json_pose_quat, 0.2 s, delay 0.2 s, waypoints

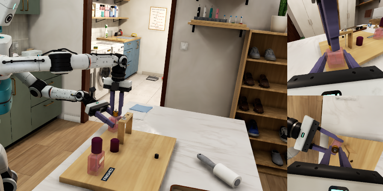R 614 -215 123, 0 0 -100, 81 -59 0, 29. L 620 -224 70, 53 -79 -29, -83 -56 0, 66. Camera 245 -1423 603, 37 88 -29, 93 -36 9
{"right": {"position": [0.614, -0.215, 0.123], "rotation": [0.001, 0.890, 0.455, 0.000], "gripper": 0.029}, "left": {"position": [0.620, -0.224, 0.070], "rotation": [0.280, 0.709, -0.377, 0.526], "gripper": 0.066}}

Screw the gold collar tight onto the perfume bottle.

{"right": {"position": [0.614, -0.214, 0.122], "rotation": [-0.002, 0.921, 0.391, 0.003], "gripper": 0.019}, "left": {"rotation": [0.280, 0.711, -0.375, 0.525], "gripper": 0.052}}
